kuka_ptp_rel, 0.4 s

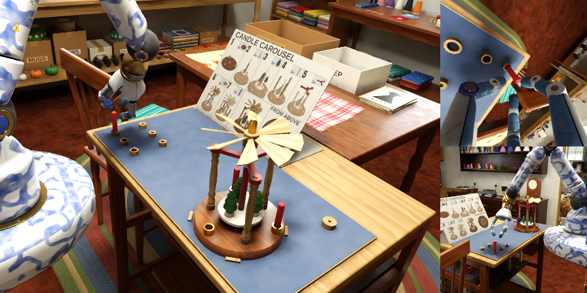R joints -35 28 -9 120 62 40 -124, 383 310 112, -9 52 -85, -15 84 52, 30, tips 0 -23 146, 20 12 146, -20 11 147. Torso joints 520. Base. Camera 82 -640 606, 48 70 -52, 85 -52 9

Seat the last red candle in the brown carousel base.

PTP_REL {A1 0.63, A2 6.61, A3 4.04, A4 -1.98, A5 6.15, A6 -4.50, A7 -5.05}
GRIP(29.7)
